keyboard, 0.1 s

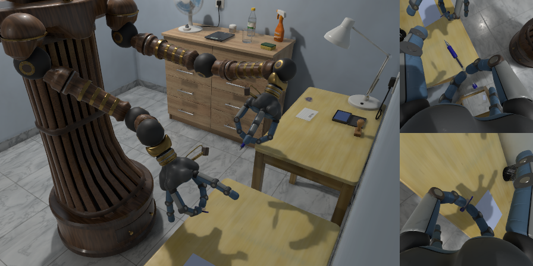R 9 713 680, 54 76 -36, -43 -12 -90, 7, tips 0 -13 162, 131 0 169, 0 13 163, -131 0 169. L 168 617 917, -47 76 -45, -87 -32 36, 4, tips 0 12 162, 115 0 177, 0 -12 162, -115 0 177. Camera 794, 0 54 84, 100 0 0

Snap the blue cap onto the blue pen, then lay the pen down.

R> d1 r11 w2 k4 q4 l1 x7 index -2 0 1 middle 0 -1 0 ring 2 0 0 L> a9 r4 w1 i1 q2 j4 x4
